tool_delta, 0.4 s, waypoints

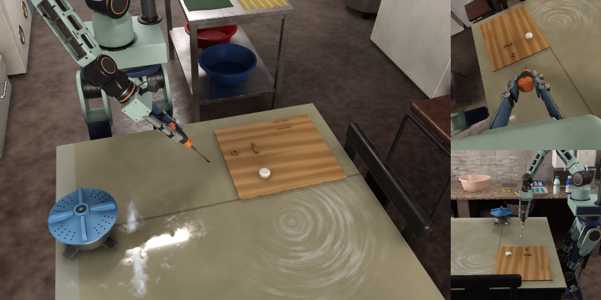R -134 839 913, 63 78 4, 9 -2 -100, 31. Base. Camera 1009, 1 71 71, 100 -2 0

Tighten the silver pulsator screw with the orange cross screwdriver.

R502558372498472472469 B500500500
